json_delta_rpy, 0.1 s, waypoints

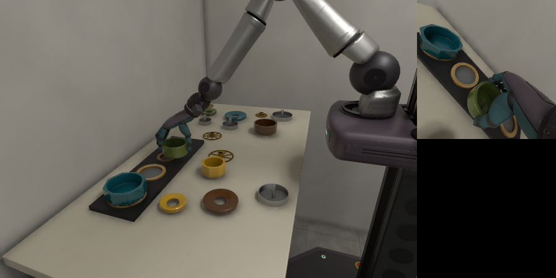R 626 118 76, 7 2 -100, 95 30 7, 81, tips 15 1 124, 21 96 126, 4 97 125, -12 93 122, -28 94 108. Base. Camera 191 835 490, 36 -83 -42, -93 -38 -5

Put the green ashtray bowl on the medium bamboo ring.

{"arm": {"position": {"x": 45.1, "y": -111.2, "z": -10.0}, "rotation": {"roll": -0.1, "pitch": -0.1, "yaw": -1.7}, "grip": 0.70, "thumb": {"thumb_x": 0.8, "thumb_y": 28.7, "thumb_z": -1.3}, "index": {"index_x": -0.7, "index_y": -13.8, "index_z": 1.6}, "middle": {"middle_x": 0.2, "middle_y": -7.8, "middle_z": 0.0}, "ring": {"ring_x": 0.6, "ring_y": -2.4, "ring_z": 0.1}, "little": {"little_x": 0.9, "little_y": 0.0, "little_z": 0.6}}, "base": {"forward": 0.1, "left": -0.9, "turn_left": 0.0}}
